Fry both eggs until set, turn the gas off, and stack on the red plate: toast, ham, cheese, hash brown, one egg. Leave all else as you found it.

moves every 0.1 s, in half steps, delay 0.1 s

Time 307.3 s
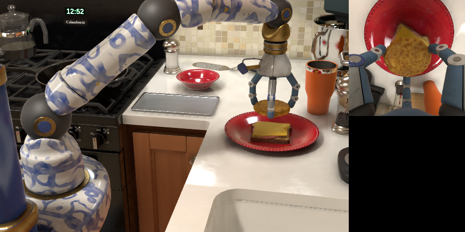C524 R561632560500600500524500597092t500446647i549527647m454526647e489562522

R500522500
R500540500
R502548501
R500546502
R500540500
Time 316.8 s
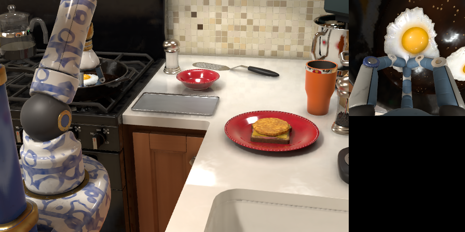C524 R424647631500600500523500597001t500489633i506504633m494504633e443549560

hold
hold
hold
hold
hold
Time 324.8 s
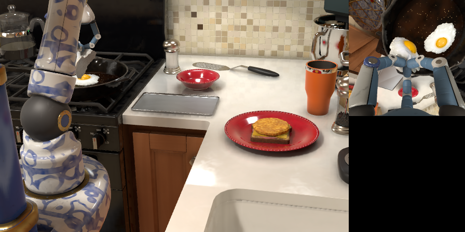C524 R424611631500600500523500597001t500490633i506505633m494504633e439542551

hold
hold
hold
hold
hold
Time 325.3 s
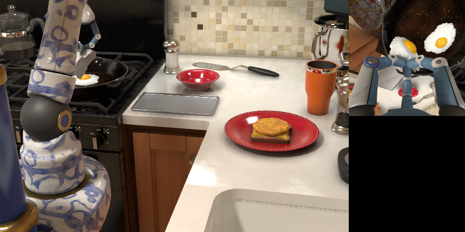C524 R424611631500600500523500597001t500490633i506505633m494504633e439542551

hold
R523500492500504500500e512498491
R550500485500508500500e520494481
R577500478500514500500
R592502472500518500500
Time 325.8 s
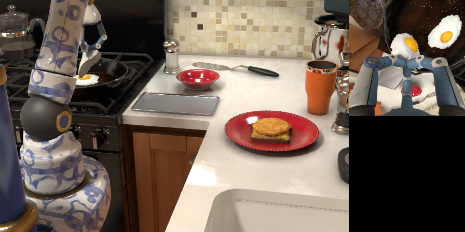C524 R431611629500600500527500596001t500490633i506505632m494504633e441541549

R601502468500520500500
R605502467500520500500
R606504469500520498500
R606508469498518499500
R606510469498516500500
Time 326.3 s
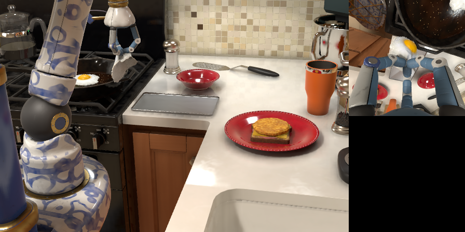C524 R461612619500600500545500589001t500490633i506505632m494504633e447538540

R604512470500516500500
R602514470500514498500
R603514468500514498500e539512490
R603516468500514498500
R603516468500512500500
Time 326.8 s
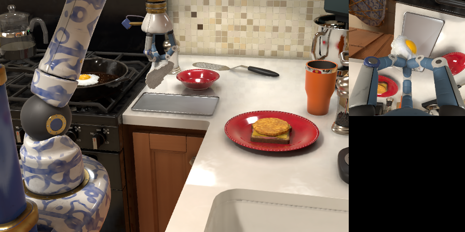C524 R489616611500600500557500582001t500490633i506505632m494504633e457541537

R602516470500512500500
R604518470500512498500
R603518466500512498500
R600516462500514498500
R595516453501514498500
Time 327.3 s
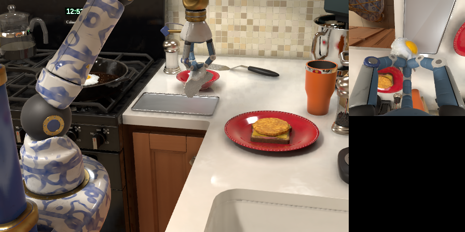C524 R514620603499600500565501576001t500490633i506505632m494504633e466546537

R589518444502512500500
R585516435500512500500
R579516428500512498500
R574518425500512498500e531514469
R568518427500510498500e533516469
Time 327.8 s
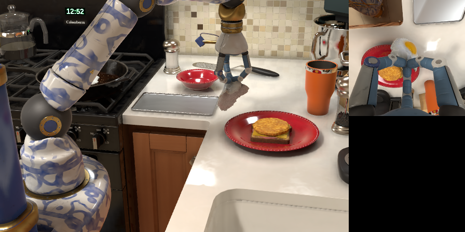C524 R539626584500600500574500567001t500490633i506505632m494504633e478553532

R557522440500506500500
R542528454500504500500
R536532462
R534534464
R532534465
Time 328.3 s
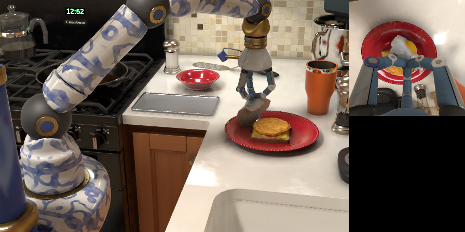C524 R551633572500600500577500564001t500490633i506505632m494504633e483556527

R531530467
R529526470
R528524470
R528522470
R528520470
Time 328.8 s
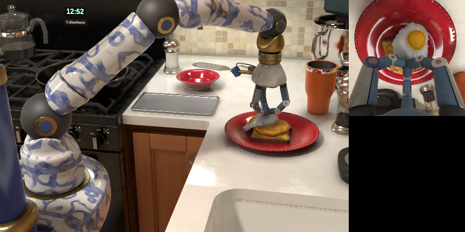C524 R560641562500600500577500564001t500490633i506504632m494504633e489562524

R526514473500500498500
R524512473
R523510476
R519510479
R511504487
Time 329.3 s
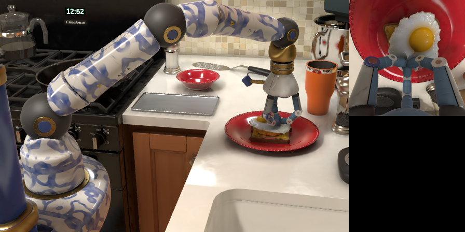C524 R566645555500600500577500564001t500490633i506504632m494504633e493567522

R505500495
R500500500
hold
hold
hold
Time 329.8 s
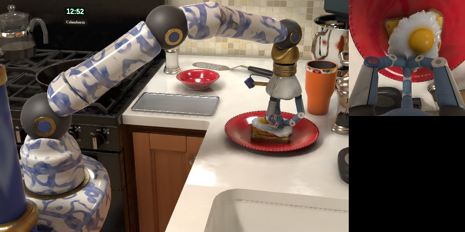C524 R567645555500600500577500564001t500490633i506504632m494504633e493567522

hold
hold
hold
hold
hold
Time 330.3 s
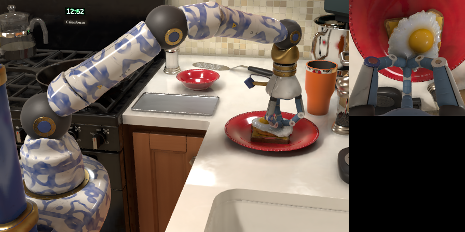C524 R567645555500600500577500564000t500490633i506504632m494504633e493567522

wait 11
Rt500499499i502501499m499500499
Rt500489500i511506501m489506500
Rt500482500i519510501m481510500
Rt500482500i519510500m482510500
Rt500489500i512507500
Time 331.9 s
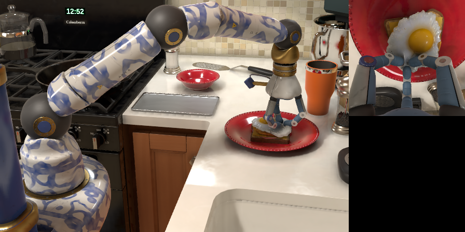C524 R567645555500600500577500564019t500480633i514508633m486508632e493567522

hold
hold
hold
R501488498
R503474495
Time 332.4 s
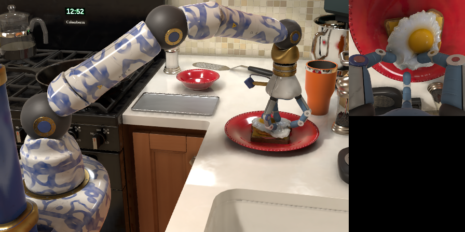C524 R567645555500600500577500564044t500469633i526515633m474515632e493567522

R499462494
R493456496
R479446497
R464440497
R440444492
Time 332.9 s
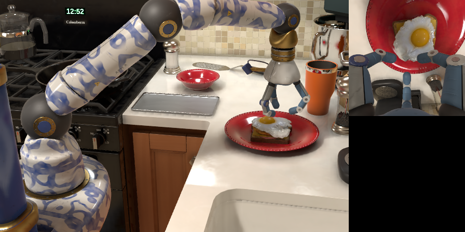C524 R564633554501600500577499564044t500469633i526515633m474515632e490562521

R417456490
R402464488
R398468487
R395468485e413440475
R393468486
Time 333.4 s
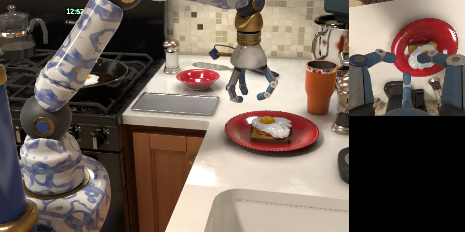C524 R540622551501600500577499564044t500469633i526515633m474515632e471543516

R396470487
R402472488
R421478489
R442484492
R468490498
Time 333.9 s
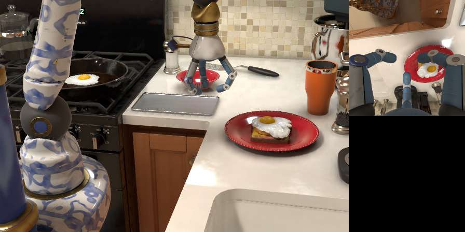C524 R516615547502600500577499564044t500469633i526515633m474515632e446532512

R489496499
hold
hold
hold
hold
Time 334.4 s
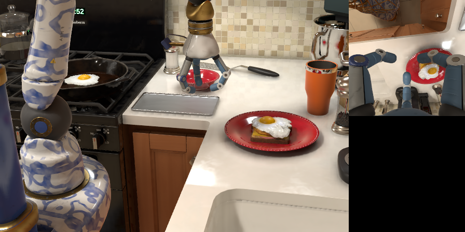C524 R513614547500600500577500564044t500469633i526515633m474515632e442531512

hold
hold
hold
hold
hold
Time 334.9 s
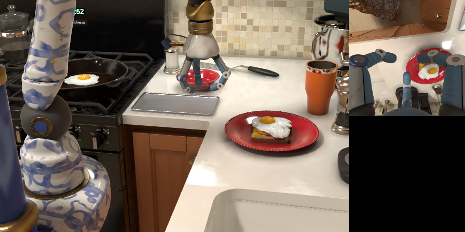C524 R513614547500600500577500564044t500469633i526515633m474515632e442531512

hold
hold
hold
hold
hold
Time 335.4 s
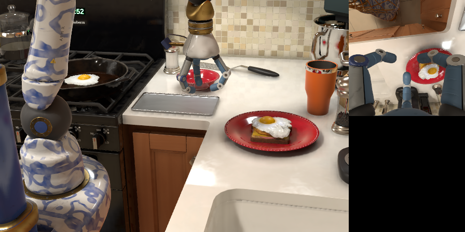C524 R513614547500600500577500564044t500469633i526515633m474515632e442531512

done
